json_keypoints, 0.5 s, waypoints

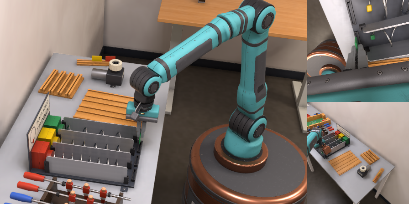R 416 563 883, -1 0 -100, 98 19 0, 3. Base. Camera 51 1907 2013, 20 -79 -58, -95 -30 9
{"arm": {"points": [416.7, 563.0, 1002.6, 404.9, 561.1, 882.7, 427.3, 565.5, 882.6]}, "base": [0.0, 0.0, 0.000]}

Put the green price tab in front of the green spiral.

{"arm": {"points": [416.4, 562.5, 979.7, 406.1, 560.9, 859.7, 425.7, 564.7, 859.6]}, "base": [0.1, 0.0, 0.000]}
